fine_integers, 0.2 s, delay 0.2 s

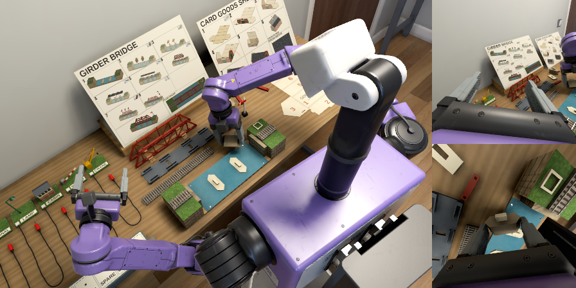R 465 -19 66, -21 -5 -98, -69 -70 18, 67. L 428 382 283, 90 -43 -9, -43 -83 -36, 94. Base. Camera -116 315 964, 53 -25 -81, -54 -84 -9
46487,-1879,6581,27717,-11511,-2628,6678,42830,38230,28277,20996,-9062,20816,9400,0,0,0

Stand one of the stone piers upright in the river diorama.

45786,-890,6854,28970,-6722,79,5485,42810,38217,28289,20992,-9065,20818,9400,-1,0,-4
